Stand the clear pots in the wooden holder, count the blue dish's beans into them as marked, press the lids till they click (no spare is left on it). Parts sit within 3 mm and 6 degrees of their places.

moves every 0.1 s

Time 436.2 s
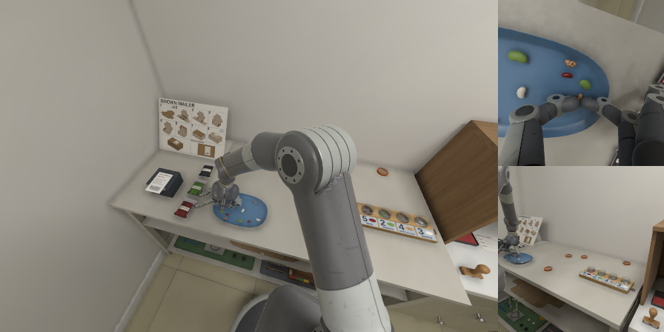C547 R470686360484599502402484510002t500485658i530617663m500510660r470616665e526551301

R500486500t500503499i500496503m500496498r500497502
R500483500t500502500i500499500m500497499r500501499
R500483500i500501499r500504497
R500490500t500502499i500499500
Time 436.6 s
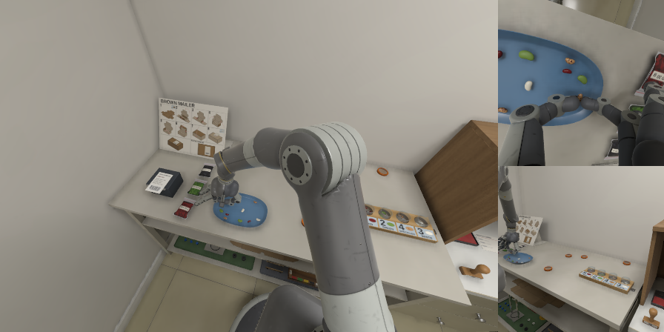C547 R470679360484599502402484510001t500485658i530613666m500510660r470610669e527548298

Ri500497502
hold
hold
R500489500
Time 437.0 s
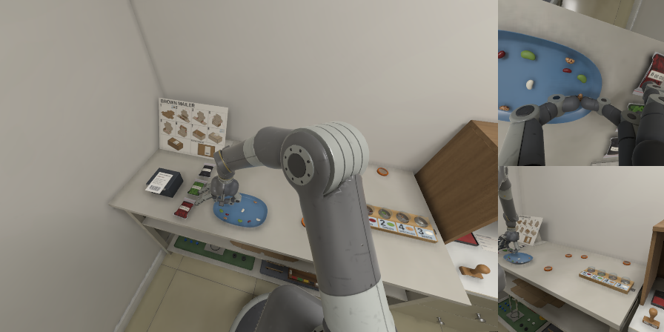C547 R470678360484599502402484510001t500485658i530611668m500510660r470613667e528547298

R502478499
R513471497
R526471494
R539479492499501500500
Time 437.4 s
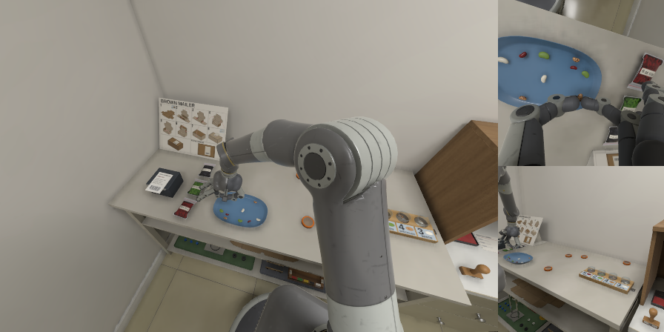C547 R476667358484599502402484510001t500485658i530611668m500510660r470613667e533541291

R548489490499501499500
R552496489i500499500m500497498r500503498
R553499489i500498501m500496498r500502498
R553500489t500503498i500496502r500500499
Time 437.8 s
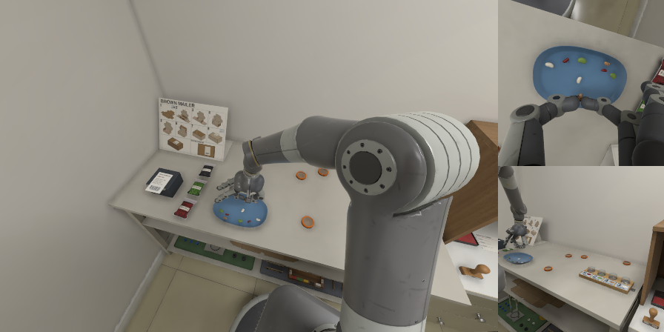C547 R498664354485599502402484510001t500485658i530609668m500510660r470615665e543534283

R552500489499501499500i500495503m500495497r500498501
R552500489i500494504r500493505e514492483
R552500489i500495503r500492505e513493484
R553500489500501499500i500496502r500492505
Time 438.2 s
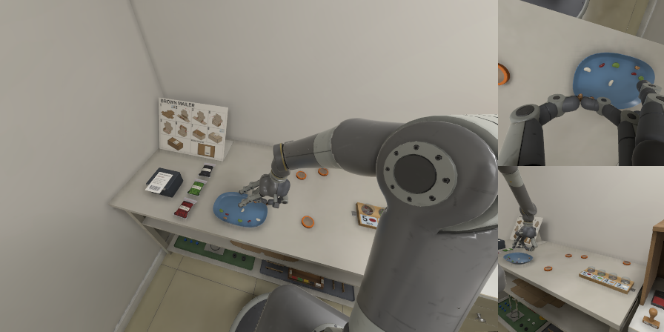C547 R521664349485599502402485511001t500486658i530603672m500510660r470609669e550530276

R553500489
R552500489i500498501r500495503
R551500489
R552500489499501499500
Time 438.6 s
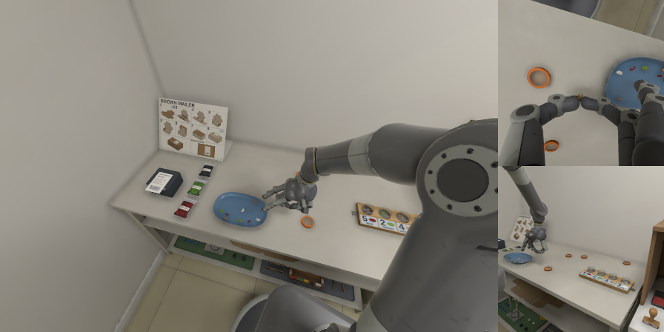C547 R544664344485599502402485512001t500486658i530601673m500510660r470603673e557528270

R553500489
R553500489
R552500489
R552500489500501499500
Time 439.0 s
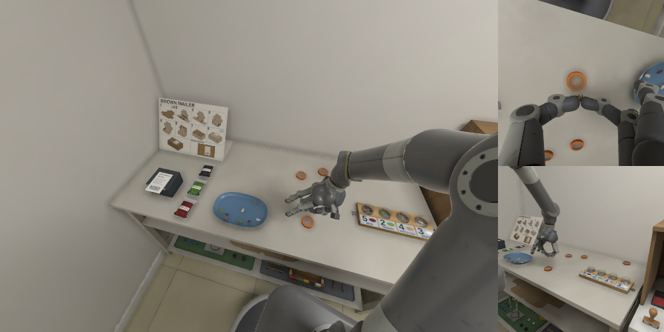C547 R567664339486599502402485513001t500486658i530600674m500510660r470602673e563528267

R552500489
R552500489
R552500489499501499500
R552500489
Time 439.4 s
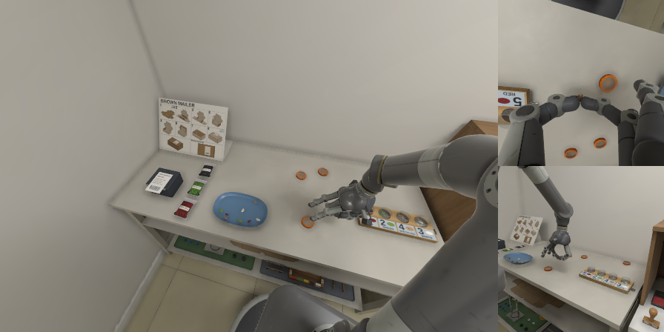C547 R590664334486599502402486514001t500486658i530600674m500510660r470602673e570529266

R552500489
R553500490500501499500i500501500m500496498
R553500490
R552500494e520509507
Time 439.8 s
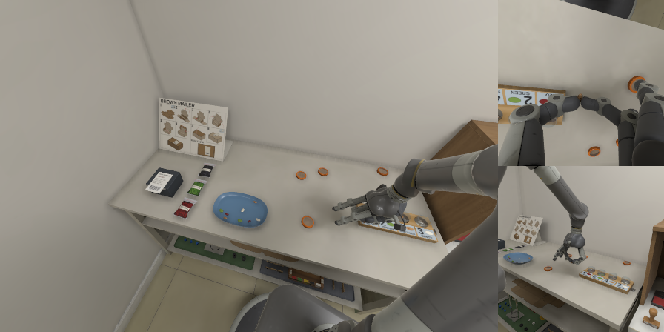C547 R614664329487599502402486515001t500486658i530601673m500510660r470602673e579532267

R552500499e521512510
R553501506500501499500
R553501510
R551500515t500502499i500503498m500498499r500503498
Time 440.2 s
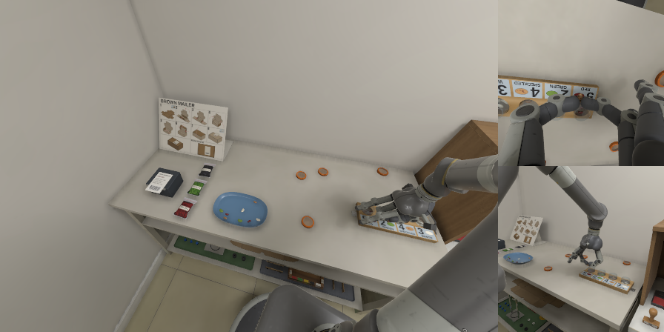C547 R634664330487599502402487516001t500486658i530601674m500510660r470602673e590539272

R550500518i500505497r500505497
R549502520500501499500i500506496r500506496
R548506519i500506497r500505497
R540516516i500503498m500497498
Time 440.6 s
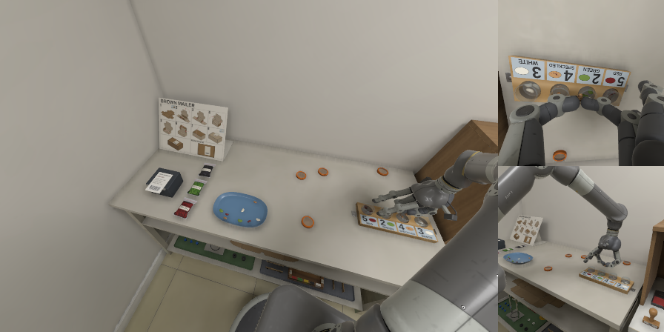C547 R659665339487599501402487517001t500486658i530608670m500510660r470607670e603551279

R531525513r500501500
R517526508t500503498m500496498r500498501
R505521503i500496502r500496502
R499511500i500494503
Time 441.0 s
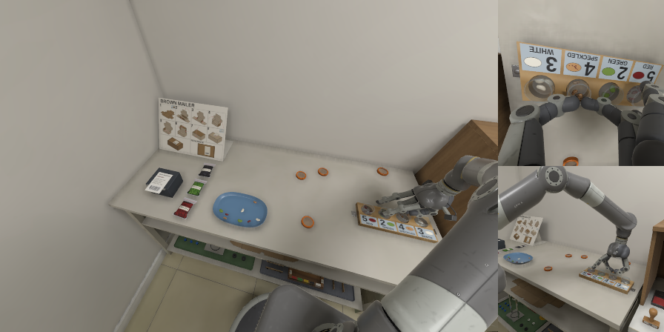C547 R668675343487599501402487517001t500486658i530607670m500510660r470606671e610562284

Rr500496502
Rt500502499i500500501m500497499r500499500
R499500500i500504498r500503499
Rt500501499i500503498m500498499
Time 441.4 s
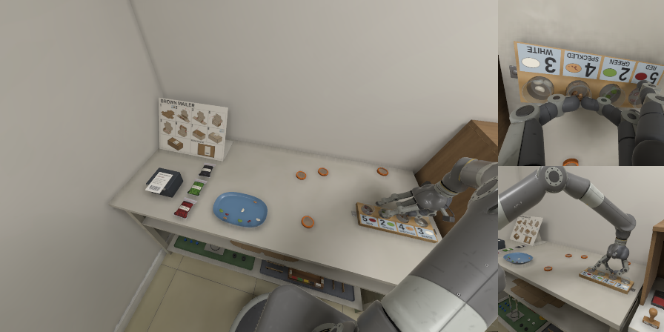C547 R668676343488599502402487517001t500486658i530605671m500510660r470605671e610562284

R500499500i500499500m500499500r500501500
R500498500t500499500i500497501m500501500r500497501
R500497500t500498500m500502500
R500496500500501499500t500496500m500504500
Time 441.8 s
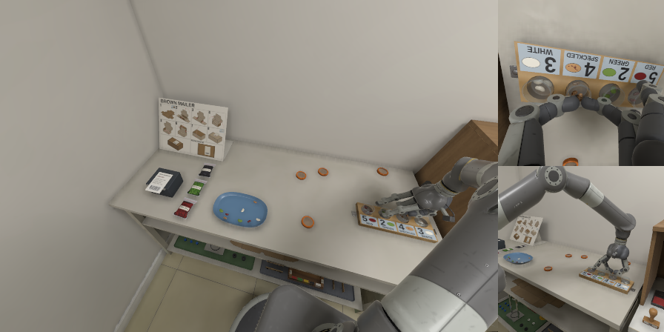C547 R668675343488599502402488517003t500485658i530603672m500511660r470604672e610562284

R501490502501503499500t500493500i500505498m500508500r500504497
R502485505502507499500t500485502i500513492m500516500r500512492
R505487510504514498500t500485500i500516490m500517499r500516490
R507492515505520496500i500514490m500512500r500514490
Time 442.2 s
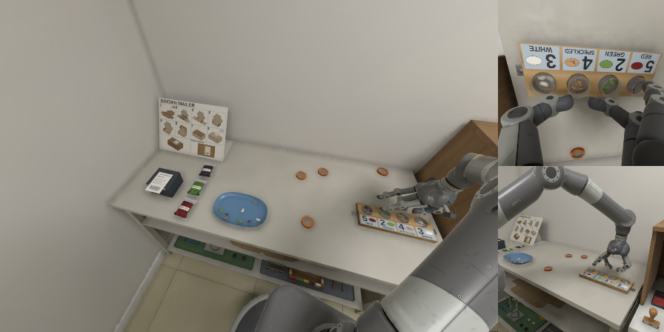C547 R669670345490599506405489528028t500473659i530614665m500525660r470615665e608559283

R507495518505522495500i500509493m500506500r500509493
R507497519504523494500t500497500i500504496
R507498519504523494500t500499500i500503497r500503497e485497512
R508499519504523493500r500505496
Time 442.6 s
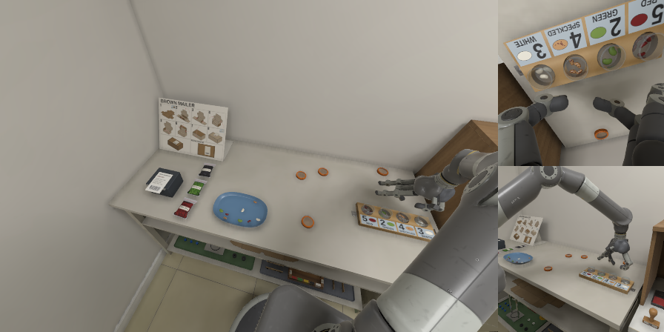C547 R672669354502599514419493559040t500467658i530621660m500530660r470621661e603557286

R508499519503523493500
R508499519503522493500i500505496
R508500520502522492500
R507500520501523492500i500503497
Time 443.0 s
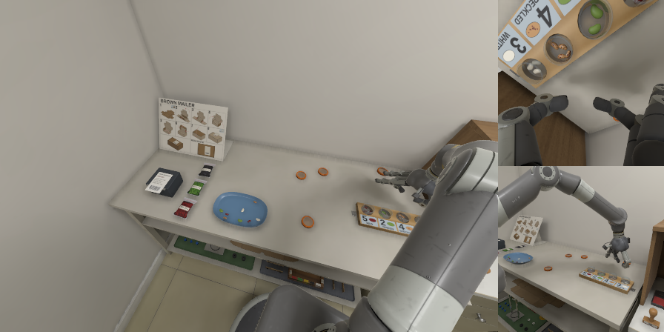C547 R677668362518597515444498583040t500467658i530624658m500530660r470623659e596559294

R507501520501523493500
R508501520500523492500
R508503520499523492500
R507504521499524492500
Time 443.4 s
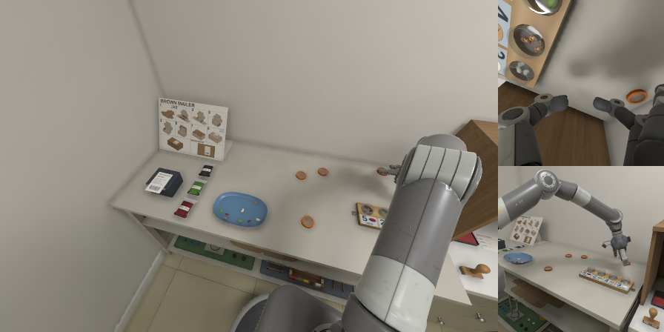C547 R680669371532595506477502597040t500467658i530625657m500530660r470623658e589567306

R508505520498524492500
R508507520498523493500
R507513519498520494500
R506518515498516495500
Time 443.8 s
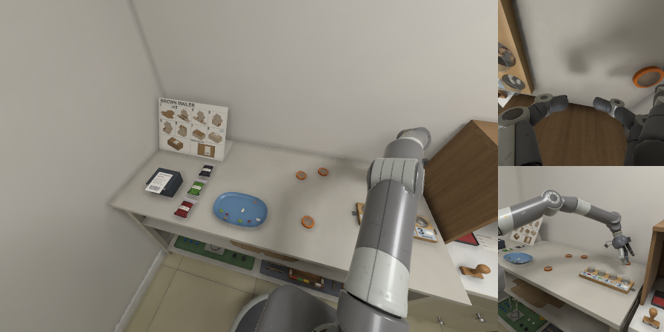C547 R684672379540591490512505599040t500467658i530625657m500530660r470623658e588587317

R503521508498509497500
R501519502
R501511500
R500503500
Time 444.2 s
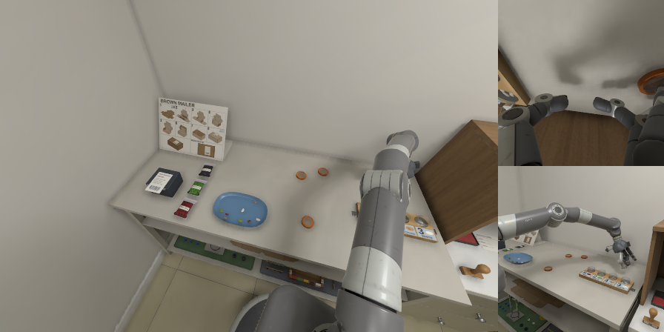C547 R685680381542590485521507598040t500467658i530625657m500530660r470623658e591599319

hold
hold
hold
R501502500
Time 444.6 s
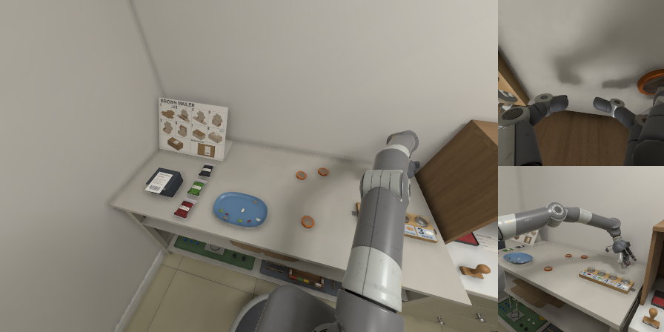C547 R685680381542590485520507598040t500467658i530625657m500530660r470623658e591598319

R499503500
R492503498
R482501495
R474500493i500499501
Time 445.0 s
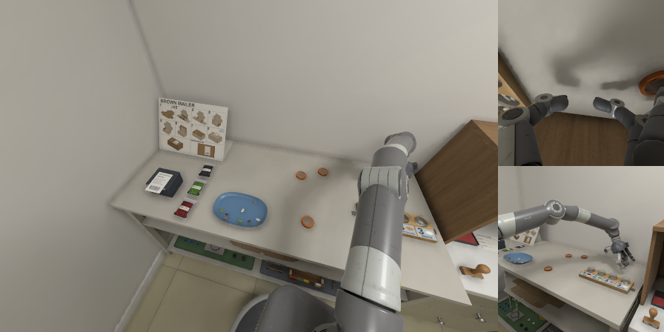C547 R681681380542590486520506598040t500467658i530626656m500530660r470623658e587594320

R470500492i500498502
R469500491
R468500491e469479502
R468500491i500498502
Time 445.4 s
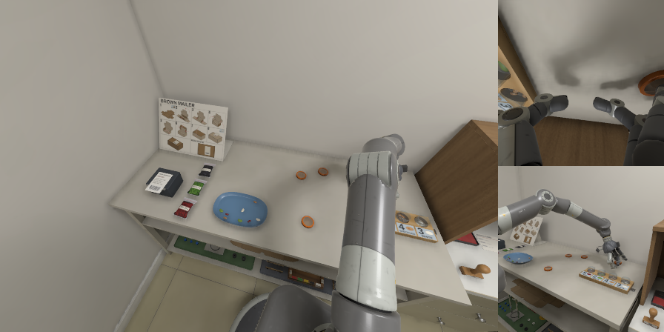C547 R667681377542590486520506598040t500467658i530625656m500530660r470623658e574582321

R469500492i500498502
R469500492
R470501492i500499500
R474501493i500500499
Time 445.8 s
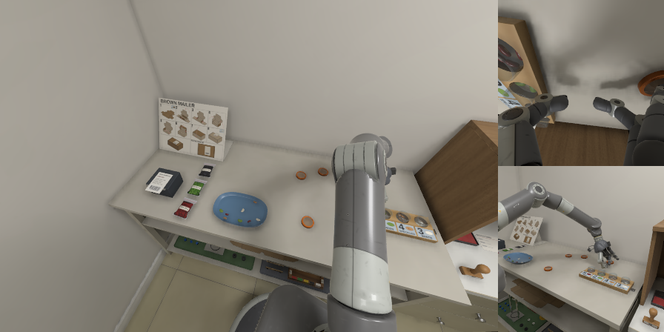C547 R654681373542590486520506598040t500467658i530625657m500530660r470623658e563575320

R480500494i500499501
R490496497499500500500i500497502
R497491499i500497503
R501484500i500499501
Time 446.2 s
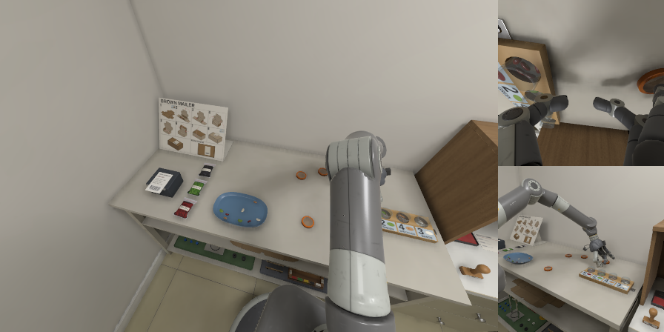C547 R648679371542590486520506598040t500467658i530623658m500530660r470623658e558571319

R501480500i500502499
R500485500
hold
hold
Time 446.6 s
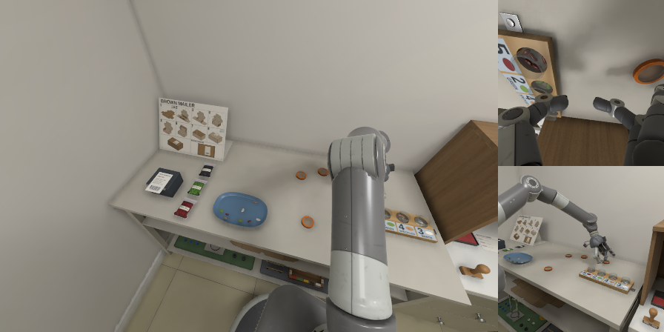C547 R649673371542590486520506598040t500467658i530625657m500530660r470623658e558568317

hold
R499489500t500496500m500504500
R497478503500500501500t500493507m500512512
R487472512502500504500t500485517m500515517
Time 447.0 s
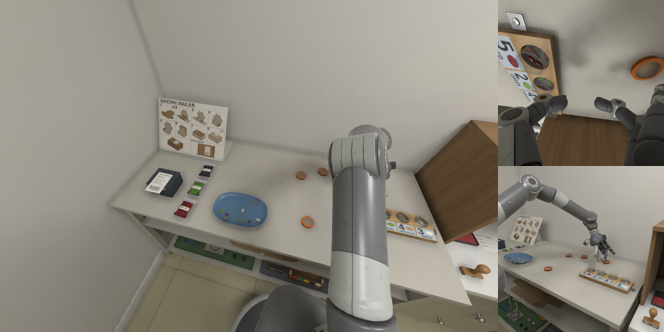C547 R648669372542590486520506598047t500464659i530625657m500535663r470623658e558566316

R475475522504499508500t500485517
R466484529505499510500t500490511m500506507
R464493531505499511500
R469498528504499510500
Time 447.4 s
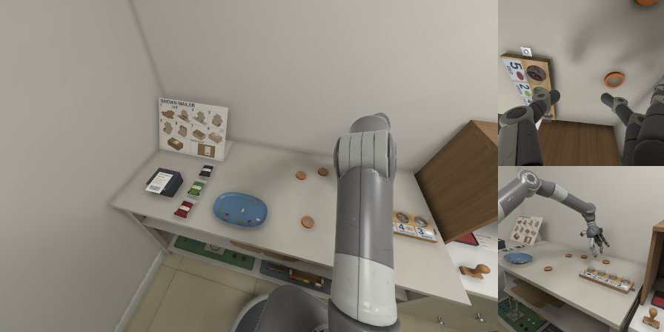C547 R634661384529595492518502598076t500449677i530625657m500548678r470623658e559563314

R476499522504499508500
R486500512
R496500504
hold
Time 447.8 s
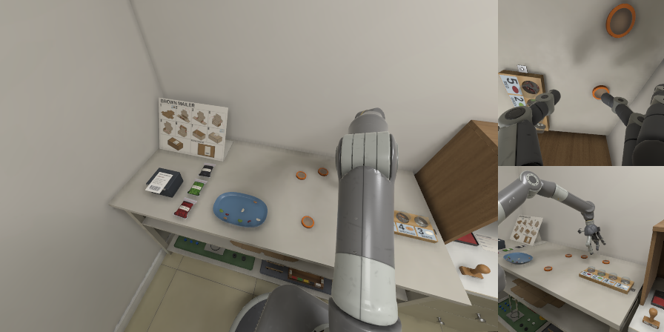C547 R627661390523597496517500599075t500450676i530625657m500548678r470623658e560564314

hold
hold
hold
Rt500497501m500502501
Rt500487503m500512502
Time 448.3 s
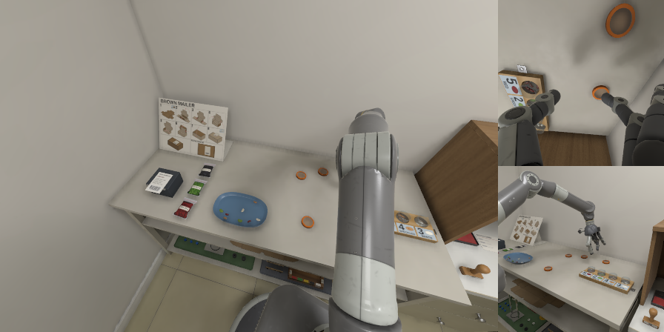C547 R627661390522597496517500599078t500449676i530625657m500550679r470623658e560564314

Rt500476504m500527503
Rt500467501m500536500
Rt500471498m500530497
Rt500481497
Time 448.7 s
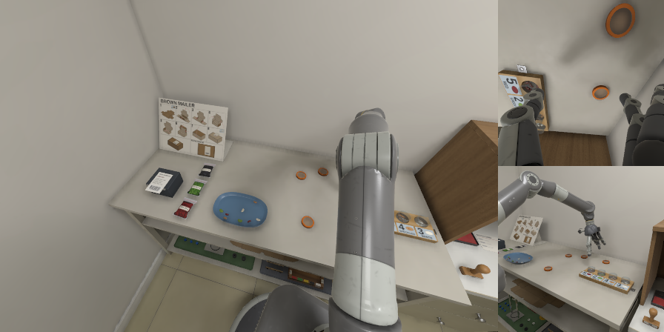C547 R627661390523597496517500599149t500415678i530625657m500587679r470623658e560564314

Rt500488497
hold
Rt500497499
R497501502500497501500t500508499m500492500
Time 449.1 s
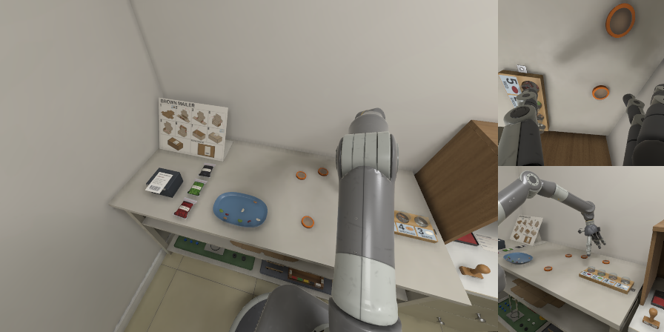C547 R627661390522597496517500599152t500408676i530625657m500590678r470623658e560564314

R492502506500492502500t500512500m500488500
R489503509501488503500t500510499m500489500e499500500
R488504511501486503500t500509499m500489500e500500500
R487504511500486503500t500508499m500489499
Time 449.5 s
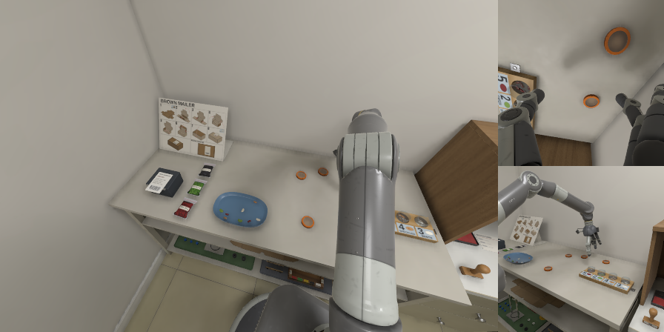C547 R622663394519598501498500600130t500421676i530625657m500574678r470623658e560564314

R488503511500487503500t500507500m500489500
R488503510500486503500t500506500m500489500
R488504511500486503500t500507500m500488500
R488504511499487503500t500507500m500488500
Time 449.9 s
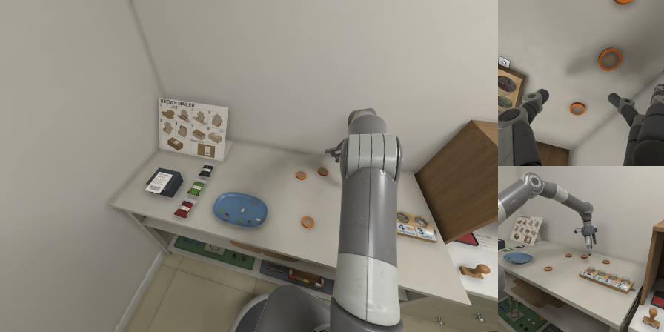C547 R617664399514599503477500597107t500429676i530625657m500560678r470623658e562565314

R488504511499487503500t500508499m500488500
R487504511499486503500t500509499m500488500
R487504511499486503500t500509500m500488500
R488505510499486503500t500509500m500495500
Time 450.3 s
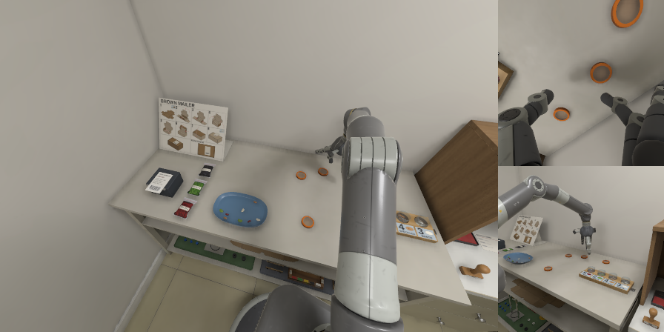C547 R611666404509600504457501590084t500439676i530625657m500546678r470623658e564568316

R489505510499486503500t500510500m500495500
R488506511499487503500t500510500
R488507511499487503500t500510500
R490509510498486503500t500501500m500498500
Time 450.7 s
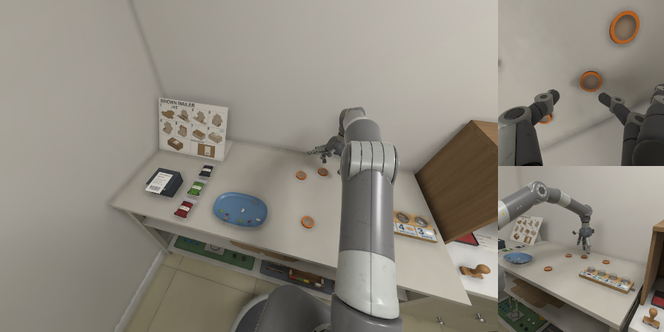C547 R606669409504600503439500579070t500449676i530625657m500543678r470623658e567573318

R491510509498486503500t500502500i500498502m500493499r500499500
R491512508498487502500t500503500i500500499m500499500r500502498
R492513507498488502500t500505500m500501500
R494515505499492502500t500505500i500501499
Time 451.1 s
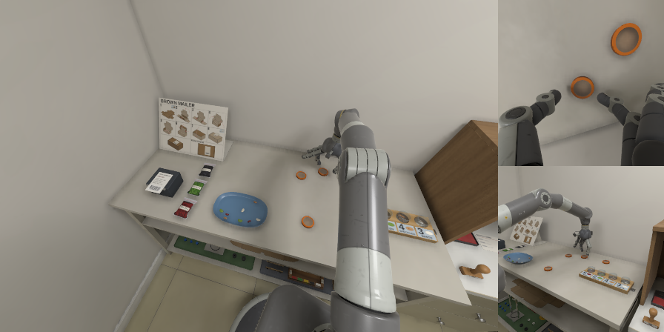C547 R602675412500600500425500566066t500452676i530621660m500541678r470622660e569581322

R497516503500496501500t500501500m500501500
R498516501t500503499i500502498m500495499r500501499
R499516501t500503500i500504496m500501500r500504497
R500513500
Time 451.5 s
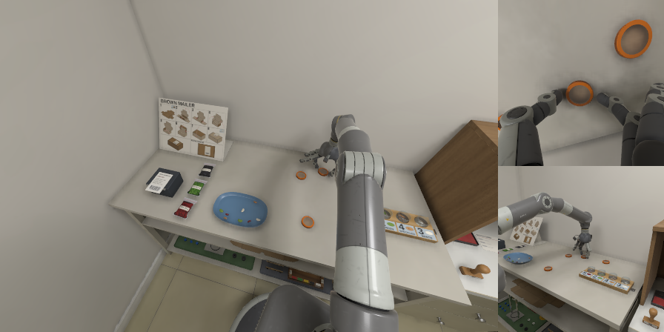C547 R601682413500600499423500564062t500455676i530620661m500540678r470623659e569586323

Rr500503497
Rr500501499
R500500500
hold
Rt500505500i500504496m500495500
R501502500
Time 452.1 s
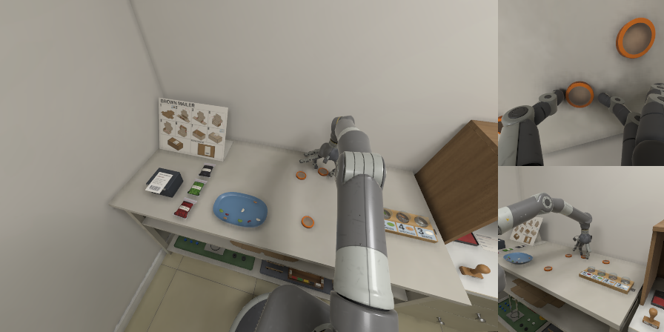C547 R601683413500600500423500564061t500457676i530621660m500541678r470625657e569586324

Rt500505500m500495500
Rt500505500m500495500
Rt500505500m500495500
Rt500505500m500495500
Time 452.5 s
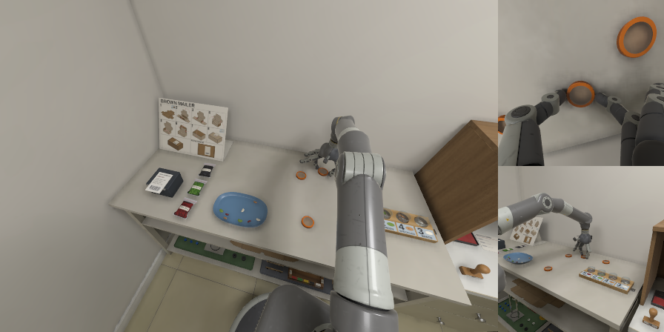C547 R602683413500600500423500564051t500461676i530620661m500536678r470625657e570586324

Rt500505500m500495500
R500500499t500503499i500503497m500496499r500498502
R500496499i500501499r500493506
R500490500i500499501m500496499r500493506
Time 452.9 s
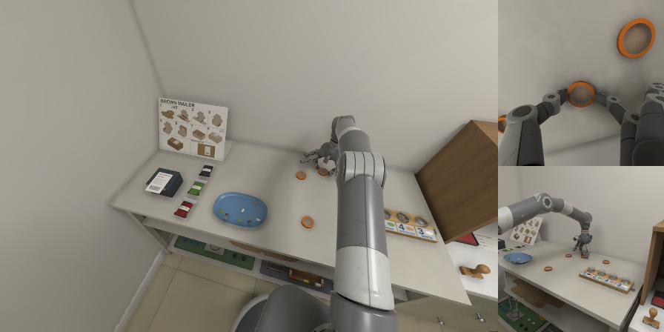C547 R601681413500600500423500564049t500462676i530619662m500535678r470621660e569586323

R500485500t500504499i500499501m500495499r500493505
R500483500r500494504
R500486500i500499500r500494504
hold
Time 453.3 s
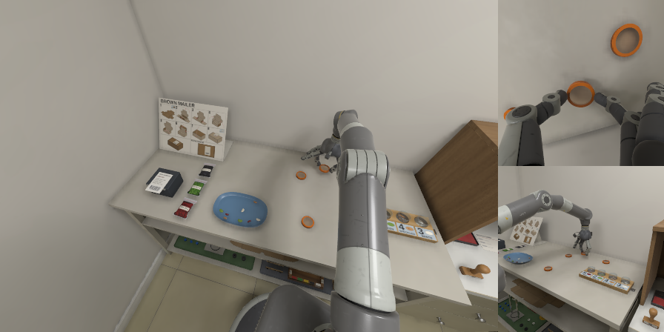C547 R601675413500600500423500564049t500463676i530617664m500535678r470613666e569583322

Ri500499500r500497503
Ri500495504r500498502
hold
R500494499
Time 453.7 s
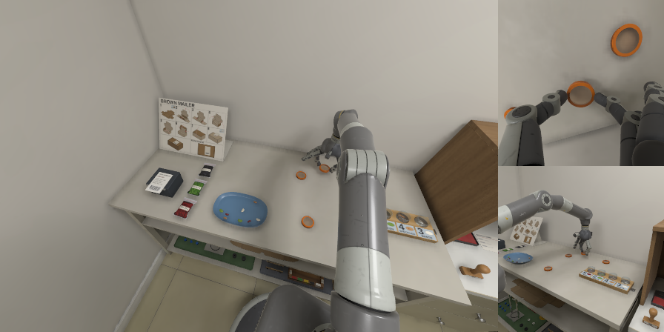C547 R601675413500600500423500564049t500463676i530613667m500535678r470611668e569583322

R501485498500501500500
R508479490500502500500t500503500i500501499
R518480476501504500500
R527485465501506501500
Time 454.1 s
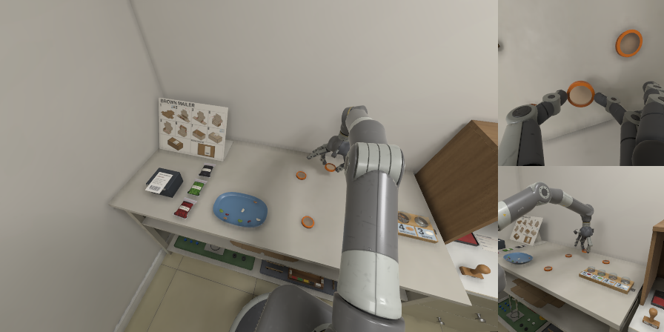C547 R607667406500600501426499568049t500463676i530612667m500535678r470611668e570574318

R531492459501506501500i500499501e507466478
R532498457501506501500e508471479
R531500457500506501500e510475479
R533499456500507501500i500501499e512478479
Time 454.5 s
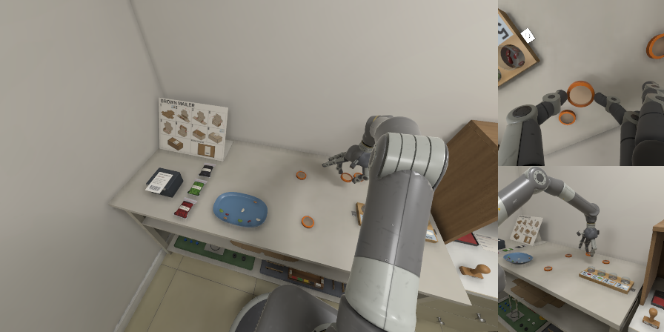C547 R621666387498600503433497574049t500463676i530612668m500535678r470611668e574561308

R533499457501507501500e512481479
R533500457501506501500e512483479
R532500457501506501500i500499500
R533500456500507501500
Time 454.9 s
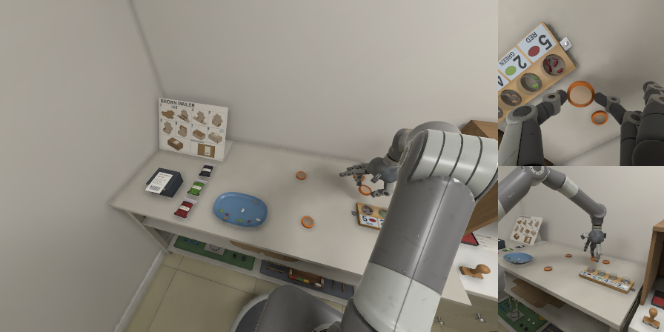C547 R635666368497600505441494580049t500463676i530612667m500535678r470611668e579552299

R533500456500507501500
R532501458501506501500
R529504461501506501500
R523508469500505500500
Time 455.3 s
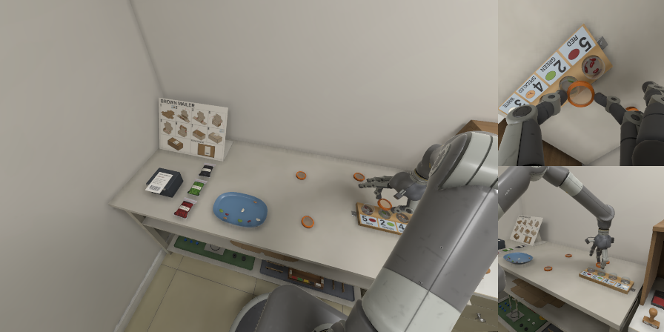C547 R649667350496600507449492586049t500463676i530611667m500535678r470611668e586548291

R514513481
R506512492
hold
hold
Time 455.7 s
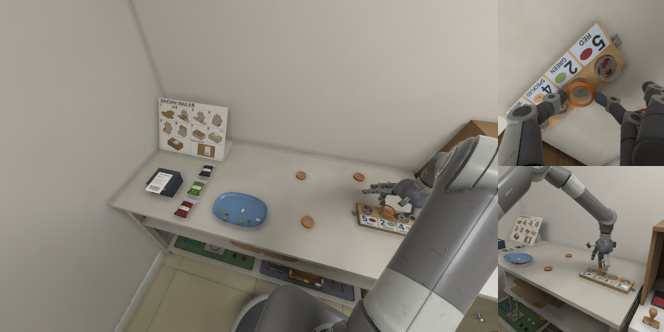C547 R651671346496600506450493586049t500463676i530611667m500535678r470611668e588549290

R500499500
hold
R501501500
R501504500501501500500
R500505500
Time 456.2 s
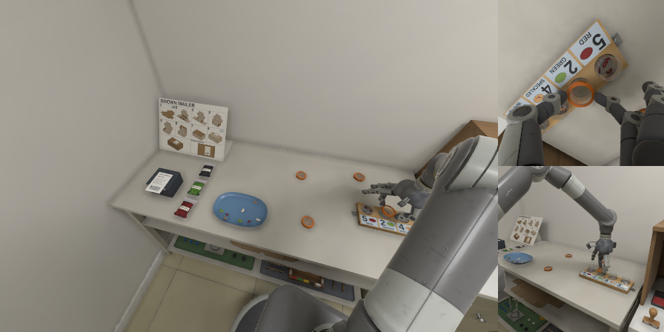C547 R652672346497600507451492587049t500463676i530611667m500535678r470611668e589549290

R500503500
R499501502
R499501502
R498501502499500500500
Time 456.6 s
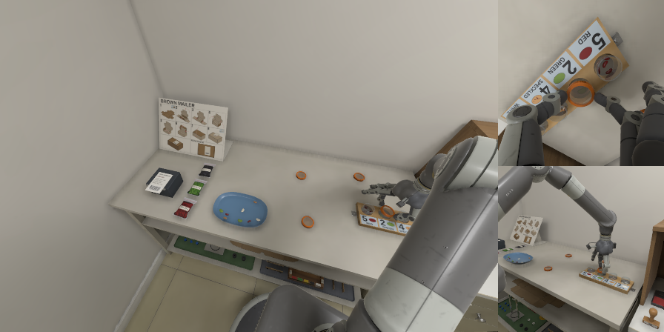C547 R651673347497600507451492587049t500463676i530611667m500535678r470611668e589550290

R498501502497500498500
R499502502496500497500
R500503501496500498500
R500502500497500499500
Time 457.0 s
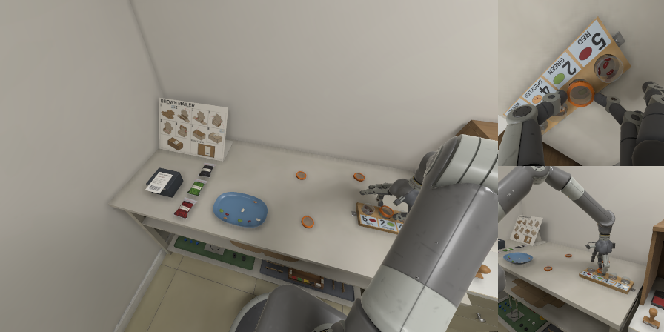C547 R651674347500600502451498587049t500463676i530611667m500534678r470611668e587551293

hold
hold
hold
R500501500i500499501m500496499
R500501500t500501500i500499500m500499500
